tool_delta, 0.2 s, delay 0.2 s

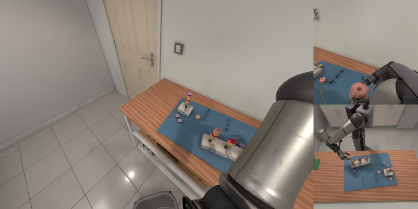R 462 388 196, -59 69 41, 57 0 82, 13, tips 14 21 104, 13 55 105, 6 38 53, -8 36 47. Base. Camera 636, 0 71 70, 100 0 0

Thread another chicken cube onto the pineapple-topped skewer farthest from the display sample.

R481501517501500499487t501520494i503481494m500500500r500500500 B500500500
